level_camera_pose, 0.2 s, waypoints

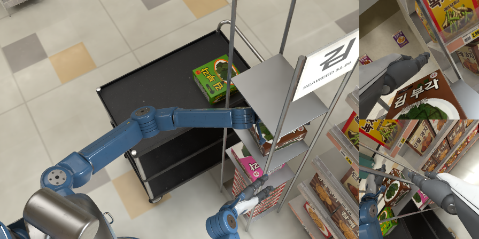R 124 1547 566, -14 33 93, 78 62 -10, 66, tips 98 125 123, 48 204 137, 8 221 141, -33 210 133, -70 175 117. L 360 1636 843, 43 89 13, -79 44 -43, 15, tips 97 -124 123, 42 -156 170, 8 -166 180, -26 -156 172, -58 -132 148. Camera 2728, -6 88 47, 100 6 0
R531887391486533593578562490066t500500500i500500500m500500500r500500500l500500500 L590909461543589513421544457015t500500500i500500500m500500500r500500500l500500500

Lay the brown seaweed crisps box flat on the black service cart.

R531887391486533593578562490067i500503494m500501498 L595909464545588516423547456015i500500499m500499500
